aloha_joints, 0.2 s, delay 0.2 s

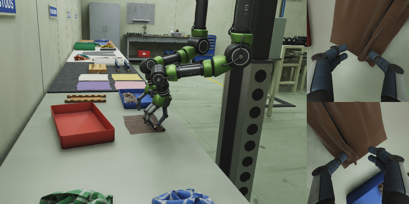R joints -19 -7 86 19 -93 36, 398 -92 861, 33 0 -94, 88 -36 31, 51, tips 0 -35 145, 12 33 147, -12 32 147. L joints -18 -7 86 18 -93 35, 397 98 861, 33 0 -94, -88 -36 -31, 51, tips 0 35 145, 12 -33 147, -12 -32 147. Torso joints 830. Base. Camera 668 1257 1316, -22 -93 -29, -98 21 4
[-0.309, -0.125, 1.507, 0.322, -1.622, 0.607, 0.40, 0.000, 0.035, 0.145, 0.012, -0.033, 0.147, -0.012, -0.032, 0.147, -0.330, -0.117, 1.499, 0.324, -1.615, 0.635, 0.40, 0.000, -0.035, 0.145, 0.012, 0.033, 0.147, -0.012, 0.032, 0.147, 0.830, 0.000, 0.000, 0.000]

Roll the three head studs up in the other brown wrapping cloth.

[-0.305, -0.083, 1.467, 0.302, -1.598, 0.597, 0.40, 0.000, 0.034, 0.146, 0.012, -0.033, 0.147, -0.012, -0.033, 0.147, -0.320, -0.073, 1.457, 0.304, -1.599, 0.622, 0.40, 0.000, -0.035, 0.146, 0.012, 0.034, 0.146, -0.012, 0.032, 0.146, 0.830, 0.000, 0.000, 0.000]
